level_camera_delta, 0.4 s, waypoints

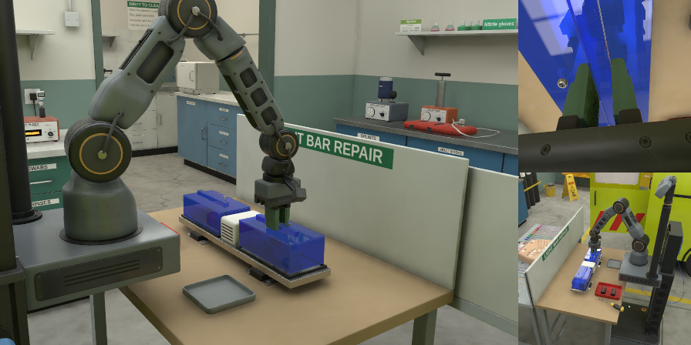R 48 387 1113, 0 100 0, -81 0 -58, 16. Base. Camera 513, 0 23 97, 100 -2 0

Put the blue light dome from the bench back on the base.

R500503500500500500494 B500500500
